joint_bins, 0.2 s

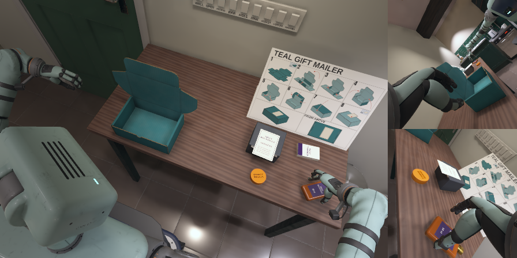R joints 22 85 -7 69 137 -79 -33, 491 -569 878, -1 0 -100, 82 57 -1, 71, tips 13 -3 105, 17 79 107, 3 83 106. L joints 29 60 16 88 158 -107 -26, 484 348 991, 15 -55 -82, -21 79 -57, 26, tips 12 -20 104, 18 -58 105, 3 -58 105. Torso joints 180. Base. Camera 115 -249 1686, 46 17 -87, 38 -93 2

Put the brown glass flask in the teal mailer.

123 130 131 132 129 130 128 227 128 128 128 128 128 128 128 128 128 125 129 130 130 129 128 128 81 128 128 128 128 128 128 128 128 128 128 145 109 128
